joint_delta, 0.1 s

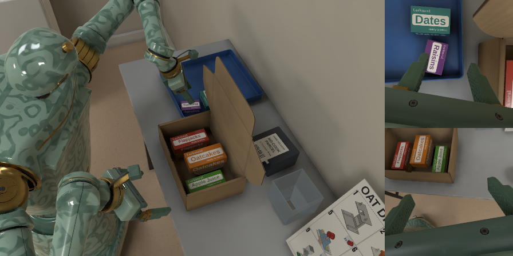R joints 83 57 -30 142 -125 106 -1, 444 -161 245, 49 50 -72, 72 -70 0, 110. L joints 146 69 -126 141 -135 95 61, 459 298 111, 41 13 -90, 30 -95 0, 59. Torso joints 175. Base. Camera 604 -543 1005, -10 61 -79, 99 16 0

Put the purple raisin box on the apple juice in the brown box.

R501500500500500501500500 L458570528503473523420500 B500500500
